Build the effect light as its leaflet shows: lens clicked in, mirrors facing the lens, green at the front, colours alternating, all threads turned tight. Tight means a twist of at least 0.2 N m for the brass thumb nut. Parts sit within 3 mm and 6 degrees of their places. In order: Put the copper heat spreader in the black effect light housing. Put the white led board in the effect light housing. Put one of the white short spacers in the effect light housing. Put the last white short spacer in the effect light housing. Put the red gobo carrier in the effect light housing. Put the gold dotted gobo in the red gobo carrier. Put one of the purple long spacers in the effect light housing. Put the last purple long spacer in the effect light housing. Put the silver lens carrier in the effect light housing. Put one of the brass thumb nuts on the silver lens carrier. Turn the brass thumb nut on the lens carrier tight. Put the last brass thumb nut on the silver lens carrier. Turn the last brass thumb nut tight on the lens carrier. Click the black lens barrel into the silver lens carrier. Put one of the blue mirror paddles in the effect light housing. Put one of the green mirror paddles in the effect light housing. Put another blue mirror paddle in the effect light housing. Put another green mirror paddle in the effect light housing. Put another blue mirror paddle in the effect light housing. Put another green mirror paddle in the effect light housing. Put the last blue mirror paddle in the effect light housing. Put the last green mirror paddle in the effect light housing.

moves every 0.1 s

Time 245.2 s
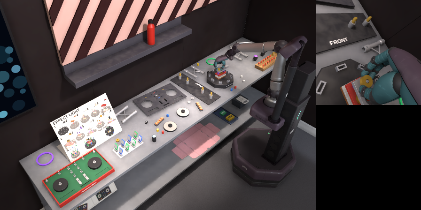C542 R625861766501600499406501535016t515531624i524561626m506563625r490541557l478541552e714776709

R502499501501548501500
R502499500501545501500r499501499l500501499
R502499500500545500500e487499479
R502499501500546500500
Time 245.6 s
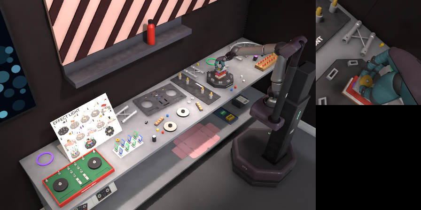C542 R625861766500600499434501575016t515531624i524561626m506564625r490542556l478542551e712775700

R502499501501548500500
R502499501501555499500
R502499501501563499500e461507501
R502499501501571499500
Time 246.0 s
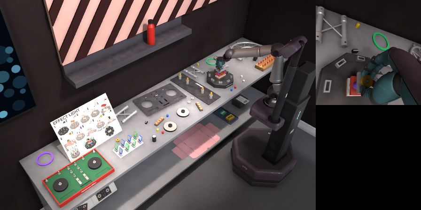C542 R624861767499600498487502599016t515531624i524561626m506564625r490542556l478542551e705776699

R503498501501575498500
R503498501501576498500
R503498500501577498500
R503499500500577499500
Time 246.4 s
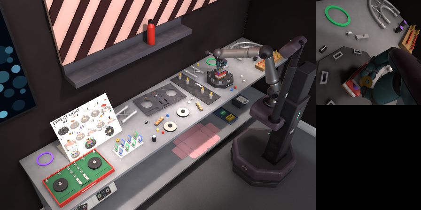C542 R624861767499600500564501577016t511531624i524559625m506564625r490542556l478542551e686782702

R503499499500577499500
R503499499500562499500t509520494r500501500
R503498498499540499500t511520494
Rt513520494
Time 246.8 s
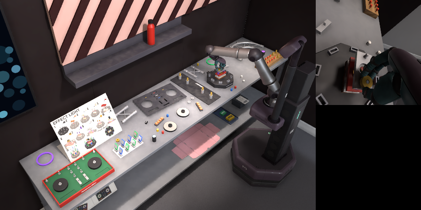C542 R625861767499600501597500526015t508531623i525559625m506563625r490543556l478542551e671791707

Rt514521493
hold
hold
R501499501t512522493i497488496m499493497
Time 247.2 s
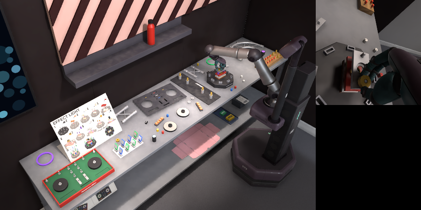C542 R625861767500600500597500522015t511530624i525561626m506561624r490543556l478542551e670792708

hold
Rt509515496i498491497m500495498
R501499501500501500500t503504499i499497499m500498499
Rt500499500i500501500m501501500
Rt500497500i500504500m500503500
R501499500500495500500t501495500i500507500m500505500
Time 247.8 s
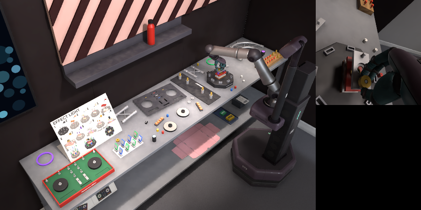C542 R625861767500600500598500522020t510528624i525563626m506563625r490543556l478542551e670792709

R500500500500476500500t503490500i500512499m500512500r500500503l500500503
R500500500500454500500t504492500i499508500m500509501r500497506l501498505
R500500500500438500500t503496500r500499504l501497505
R499500500500435500500t502500500r500498506l501498504
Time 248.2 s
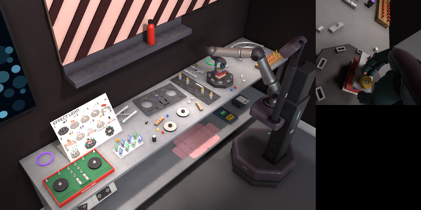C542 R625861767500600500583500555039t514519624i524573626m506573625r490541561l478540555e676787705

R499500500501451500500r500499505l500500503
R499500499501471500500r500499503l500500502
Rr500500502l500500502
hold
